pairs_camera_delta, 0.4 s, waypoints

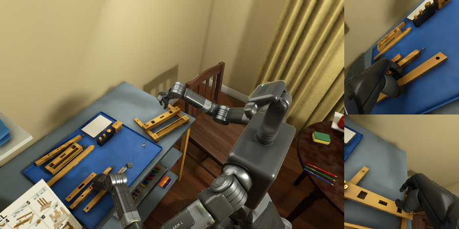R -54 -53 1480, -7 69 72, -56 -62 55, 13, tips 15 28 124, 15 66 125, 6 44 75, -10 40 66, -21 39 60. L -320 356 1185, -7 69 72, 83 44 -34, 18, tips 15 -29 124, 23 -62 125, 6 -62 125, -10 -40 59, -21 -40 54. Base. Camera 1137, 7 -69 -72

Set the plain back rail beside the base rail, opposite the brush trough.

R: position x=+0 y=+0 z=+0 rotation rx=-0.3 ry=+0.3 rz=+0.4 grip=+1 thumb thumb_x=+0 thumb_y=+0 thumb_z=+0 index index_x=-1 index_y=+0 index_z=+0 middle middle_x=+0 middle_y=+0 middle_z=+0 little little_x=+0 little_y=+0 little_z=+0 | L: position x=+2 y=-27 z=-13 rotation rx=+0.0 ry=+0.1 rz=+0.5 grip=-15 thumb thumb_x=+4 thumb_y=-29 thumb_z=-12 index index_x=-2 index_y=+14 index_z=-5 middle middle_x=+0 middle_y=+13 middle_z=-6 ring ring_x=+0 ring_y=-1 ring_z=-3 little little_x=+0 little_y=-1 little_z=-2 | base forward=-1 left=+0 turn_left=+0.0
